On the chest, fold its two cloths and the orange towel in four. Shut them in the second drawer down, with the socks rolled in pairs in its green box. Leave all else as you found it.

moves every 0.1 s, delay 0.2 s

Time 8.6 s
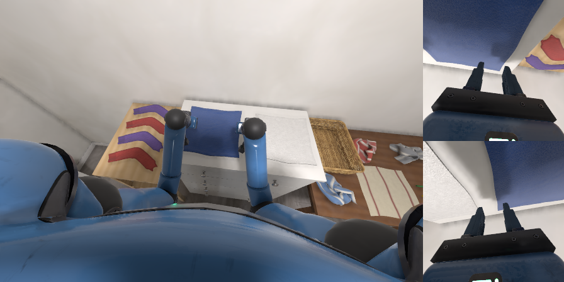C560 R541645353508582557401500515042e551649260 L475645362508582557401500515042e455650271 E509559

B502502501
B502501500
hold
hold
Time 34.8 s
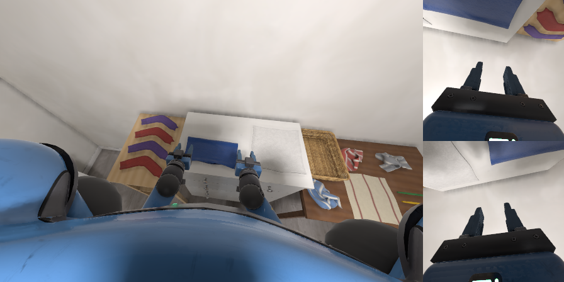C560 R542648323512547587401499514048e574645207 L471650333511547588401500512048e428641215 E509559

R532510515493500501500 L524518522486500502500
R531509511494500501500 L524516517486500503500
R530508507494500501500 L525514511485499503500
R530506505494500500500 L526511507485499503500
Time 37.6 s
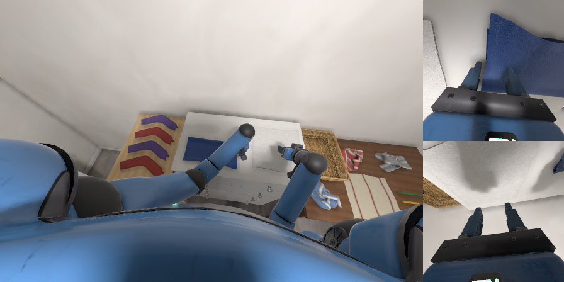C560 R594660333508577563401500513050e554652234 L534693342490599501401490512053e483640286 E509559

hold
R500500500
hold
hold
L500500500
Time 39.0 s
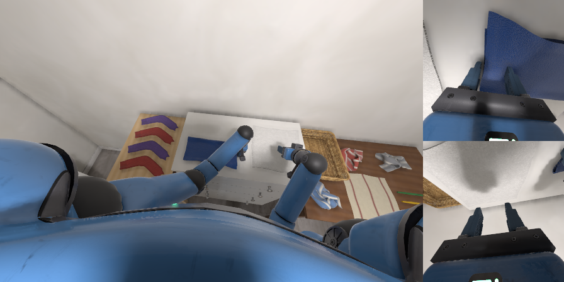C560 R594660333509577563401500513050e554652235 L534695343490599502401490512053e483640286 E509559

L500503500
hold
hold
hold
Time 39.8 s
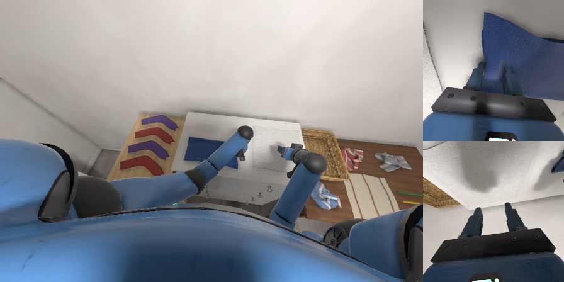C560 R594660333508577563401500513050e554652235 L534695343490599502401490512041e483640286 E509559

L496503500500500501495
L495503500500500502500
L496503500500500502496
L496503500500500502500
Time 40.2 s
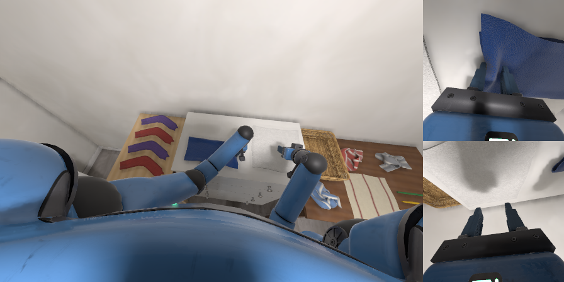C560 R594660333508577563401500513050e554652235 L533695343488599502402487512033e483640286 E509559

L496502500500500502495
L495503500
L496503500500500502496
L496503500
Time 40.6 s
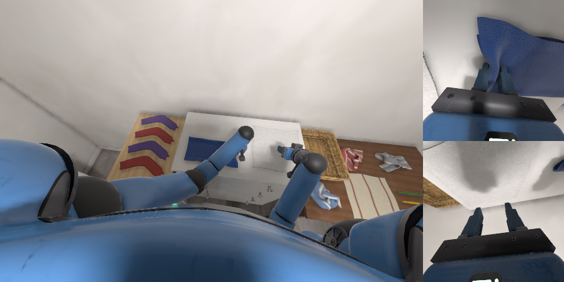C560 R594660333508577563401500513050e554652235 L532695343485599502402484512024e483640286 E509559

L496503500500500502495
L495503500
L496503500499500502492
L496503500499500502492
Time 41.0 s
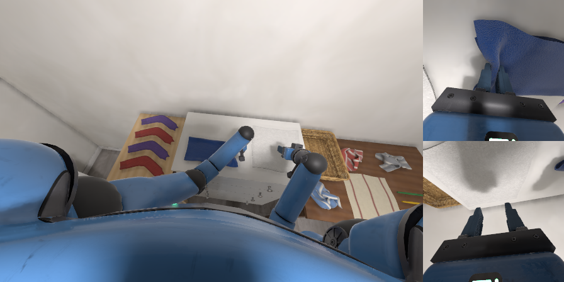C560 R594660333508577563401500513050e554652235 L531695343482598503402482512016e483639286 E509559

L497503500500500501495
L498503500500500501495
L498504500500500500495
hold
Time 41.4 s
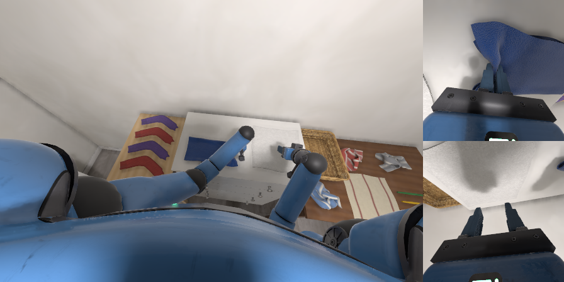C560 R594660333509577563401500513050e554652235 L530695343480598503403480512009e484639286 E509559

L499503500
hold
hold
L499495500500500499500
L497489499501500497500
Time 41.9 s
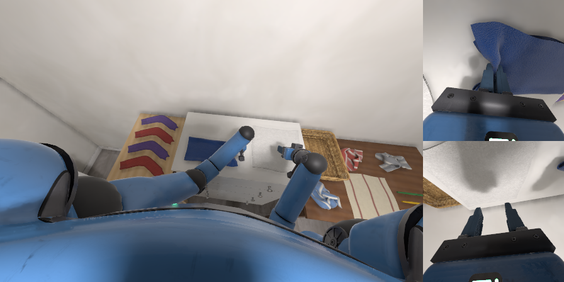C560 R594660333508577563401500513050e554652235 L530695343480598503403480512009e484639286 E509559

L494484499501500495500
L493477500502500493500
L490474501503501491500
L487475502503501490500
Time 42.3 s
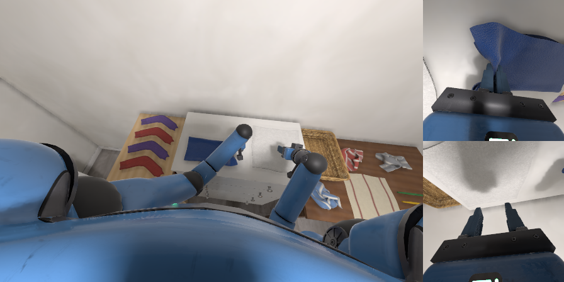C560 R594660333508577563401500513050e554652234 L528689343485599505402485512009e481641284 E509559

L484478501503501489500
L482481502504501488500
L482484503504501488500
L482486503504501488500
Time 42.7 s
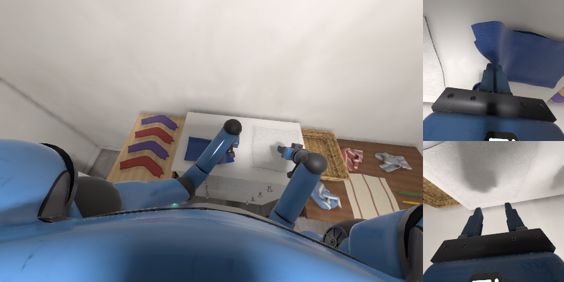C560 R594660333508577563401500513050e554652234 L522679343502599510401500513009e473645280 E509559

L482488502504502488500
L481490502504502488500
L480492503503502488500
L480494503503503488500
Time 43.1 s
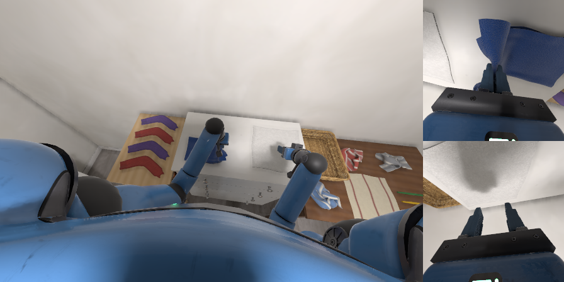C560 R594660333508577563401500513050e554652234 L514672345520597516403518516009e464649275 E509559

L480495503502503488500
L480496503501502488500
L483497502501502490500
L488498501501502493500
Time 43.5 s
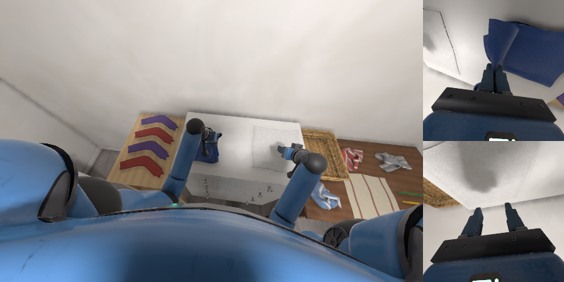C560 R594660333508577563401500513050e554652234 L503670346540590518409536521009e455651267 E509559

L494499501501501496500
hold
hold
hold
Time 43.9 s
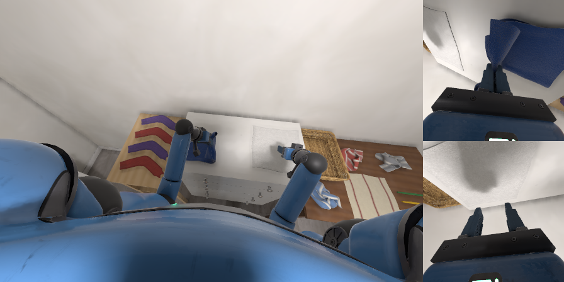C560 R594660333508577563401500513050e554652234 L500669346547586519412542523009e453652266 E509559

hold
hold
L500500500
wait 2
L497500500499501497500
L492500501498501495500
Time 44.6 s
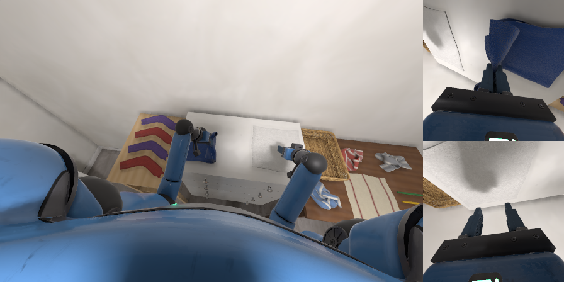C560 R594660333508577563401500513050e554652234 L500669347547586519412542523009e453652265 E509559

L487502502497502492500
L484503502496503490500
L483504503496503489500
L483506503495503490500
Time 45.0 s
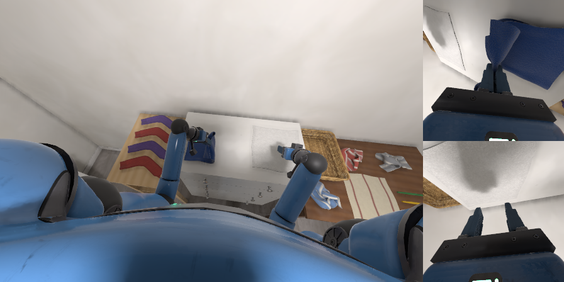C560 R594660333508577563401500513050e554652234 L497670347553583516416549524009e452652266 E509559

L483508502495502490500
L483509503495502490500
L483512503494502490500
L484514503494502490500
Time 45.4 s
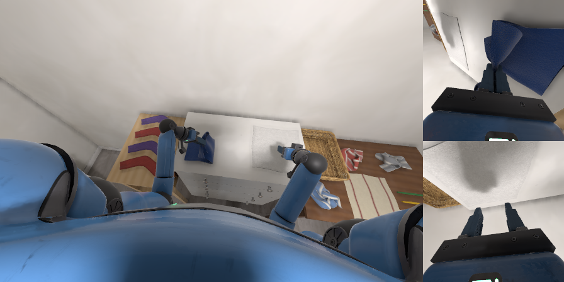C560 R594660333508577563401500513050e554652234 L489672348566574507426564523009e450651267 E509559

L484515502494501491500
L484514502493501491500
L485515502493501491500
L486516503494501491500
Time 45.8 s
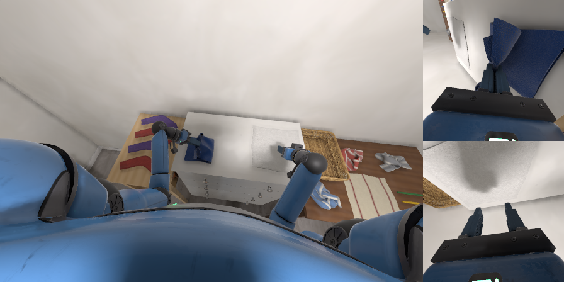C560 R594660333508577563401500513050e554652234 L482678349577564499438576519009e447651271 E509559

L489514502495501493500
L493509501496501495500
L497504500
L499501500
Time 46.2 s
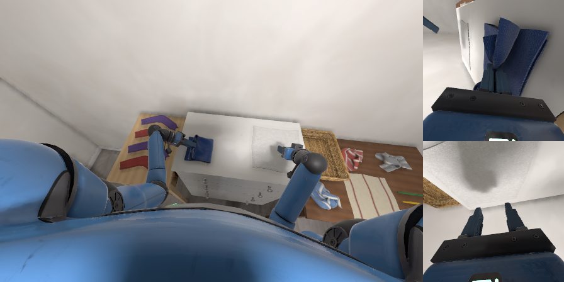C560 R594660333508577563401500513050e554652234 L476686350585551492450586512009e444649278 E509559

hold
hold
hold
L500499500500500499516
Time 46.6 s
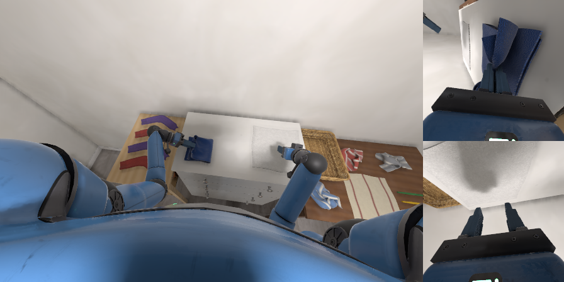C560 R594660333508577563401500513050e554652234 L475686351586550491451586511009e443649279 E509559

R497499501 L502497499
R494497503 L503494499500500500531
R491496505 L503492499
R488495506 L503491499500500500523
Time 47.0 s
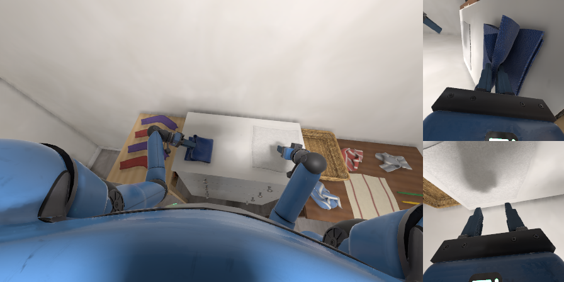C560 R593660333509577563401500513050e554652234 L476685350586550491451587511022e444649278 E509559

R487495506 L502492499
R488495506 L500492500
R488495507 L494491501
R487496507 L487490501
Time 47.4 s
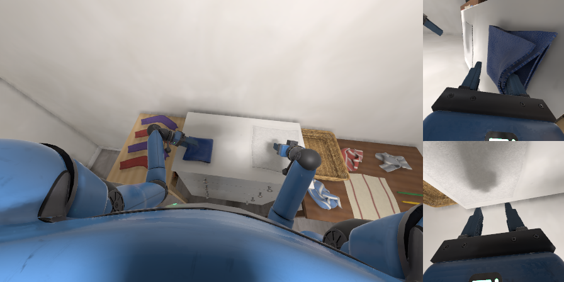C560 R587657336509577563401500514050e555652236 L476681350586550491451586511052e444649277 E509559

R487496506 L481489502
R487495506 L478488502
R487494507 L483491502503499502500
R488495507 L489495503506499503500
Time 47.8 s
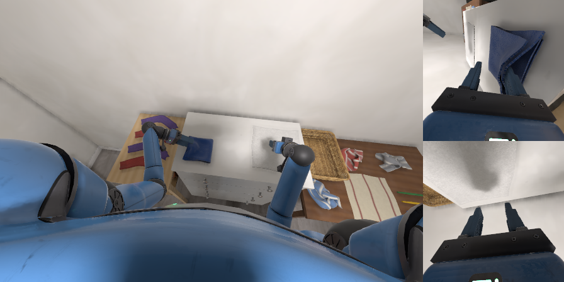C560 R582656339509577563401500514050e556652237 L470677351586550491451586511052e442649279 E509559

R488495506 L490495504509499505500
R488495506 L488493505512498506500
R488495506 L489491505513498507500
R488495506 L492490504513498507500
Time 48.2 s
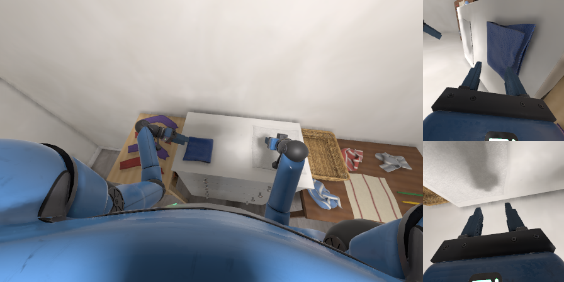C560 R577653342509577563401500514050e557652239 L464674352583556499446582519052e441649278 E509559

R487495506 L494489504513498507500
R487495507 L496488503513498507500
R488495507 L499487503512496508500
R488496506 L502486503509494510500
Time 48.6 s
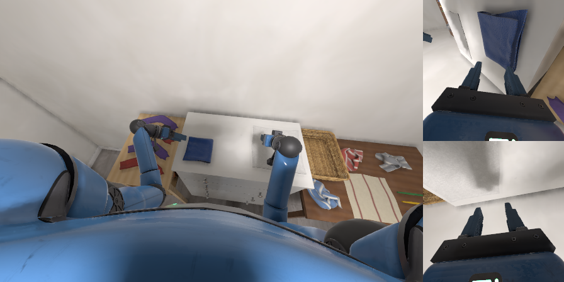C560 R571651345509577563401500514050e557652243 L461670354576563513436570533052e442650274 E509559

R488496506 L505483505509494510500
R487495507 L508481505509494510500
R487494507 L510480506509494510500
R488495506 L512480507509494510500
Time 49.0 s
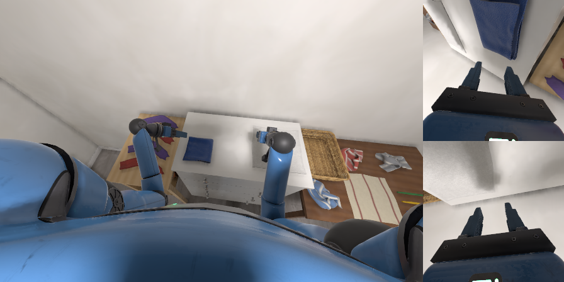C560 R566649348509577563401500514050e557652246 L462663356564571530424554537052e445651268 E509559

R488495506 L513481507509493510500
R488495506 L514482506508493510500
R487495507 L515484505507493510500
R487495507 L516485506506492511500
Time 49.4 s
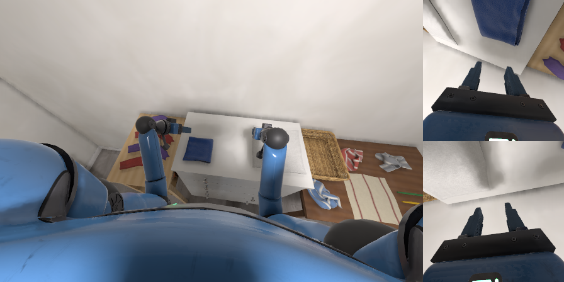C560 R560647351509577563401500514050e556652250 L467654359548575545413536534052e448652265 E509559

R488496506 L519486506505492511500
R488495506 L522487507504491511500
R487495507 L524489507504491511500
R488496507 L525490506504492510500
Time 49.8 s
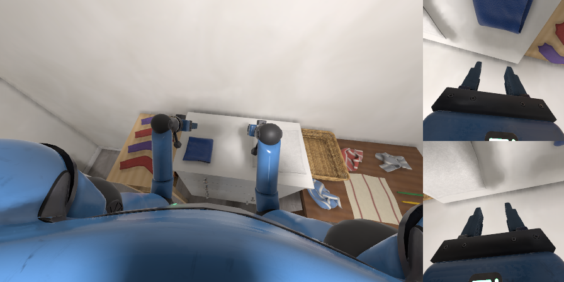C560 R554645354509577563401500514050e555651255 L475648362529577557405517525052e451652266 E509559

R491496505 L522491504503493508500
R493497503 L516493503503495506500
R496498501 L508497502502497503500
L502499500500499501500
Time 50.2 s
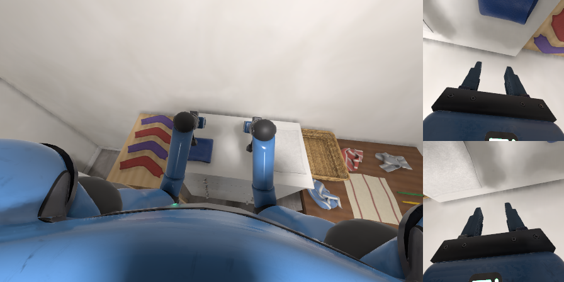C560 R550643356509577563401500514050e553650258 L485643364511577563401502514052e456651270 E509559

hold
hold
hold
B499495500
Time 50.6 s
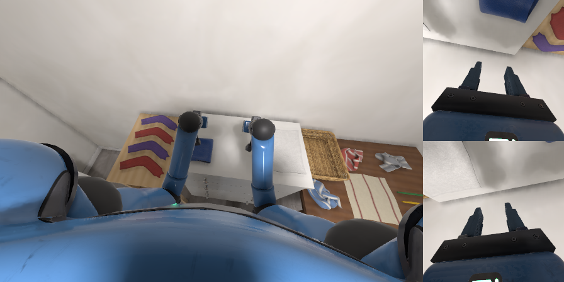C560 R549643356509577563401500513050e553650259 L486643365508577564401500512052e458650272 E509559

R500500500 B498486501
B498477501
B497469501
B496461501
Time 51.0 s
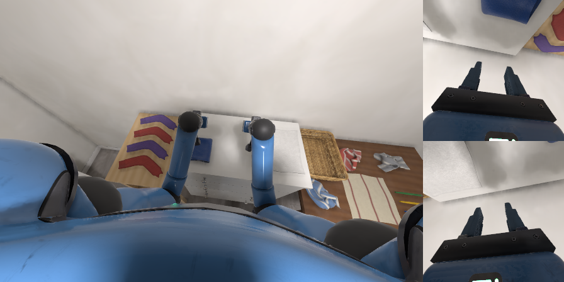C560 R550643356509577563401501513050e554650259 L487643364509577564401501513052e458650271 E509559

B495455502
B495452502
L500500500 B494450502
B494450502
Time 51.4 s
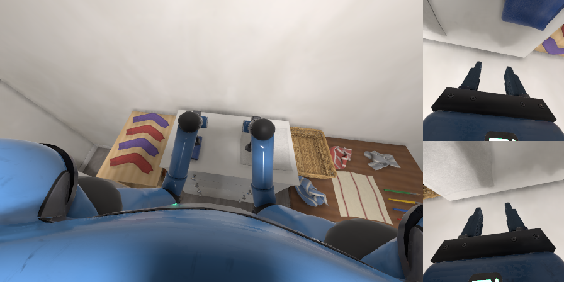C560 R549643356509577563401500513050e550650260 L486643365508577564401500513052e455650272 E509559

B494451503
B495454502
B496459501
B496466501
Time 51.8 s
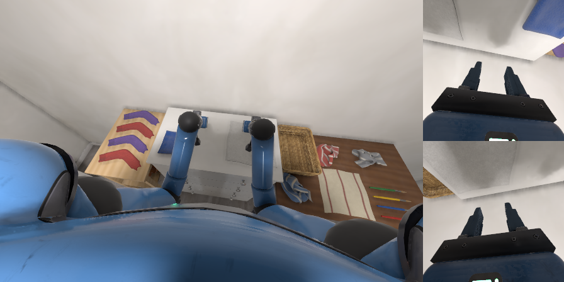C560 R549643357508577563401500513050e553650259 L486643365508577564401500513052e457650272 E509559

B497475502
B498483501
B499492500
hold
